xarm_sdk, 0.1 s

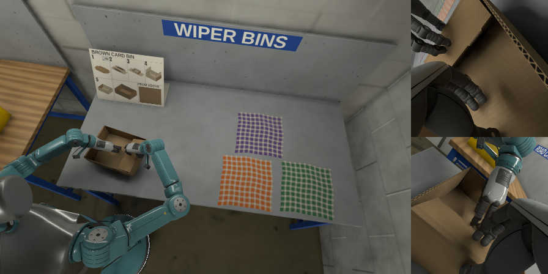R 489 -142 895, 2 16 -99, 12 98 16, 39, tips 15 21 124, 21 74 125, 4 76 125. L 506 13 840, 24 5 -97, -12 99 2, 39, tips 15 -20 124, 21 -74 125, 4 -74 125. Base. Camera 140 -542 1978, 44 5 -90, 21 -98 5
right.set_servo_cartesian([488.5, -141.8, 895.4, 170.8, -0.2, 173.1])
right.set_gripper_position(345)
right.move_thumb(15.1, 21.0, 123.7)
right.move_index(21.0, 73.6, 125.2)
right.move_middle(4.1, 76.2, 125.1)
left.set_servo_cartesian([506.2, 12.7, 839.9, 179.0, 14.2, -173.6])
left.set_gripper_position(347)
left.move_thumb(14.6, -19.7, 124.4)
left.move_index(21.2, -74.3, 125.4)
left.move_middle(3.9, -73.7, 125.2)
base.move(0.0, 0.0, 0.0)

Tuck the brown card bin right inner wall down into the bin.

right.set_servo_cartesian([488.7, -141.2, 888.2, 176.6, 0.0, 173.1])
right.set_gripper_position(368)
right.move_thumb(15.1, 18.0, 124.7)
right.move_index(21.1, 75.0, 125.2)
right.move_middle(4.2, 75.1, 125.0)
left.set_servo_cartesian([506.3, 14.4, 831.8, 177.8, 14.0, -173.8])
left.set_gripper_position(373)
left.move_thumb(14.7, -19.6, 124.4)
left.move_index(22.2, -79.6, 126.2)
left.move_middle(3.9, -73.9, 125.3)
base.move(0.0, 0.1, 0.0)
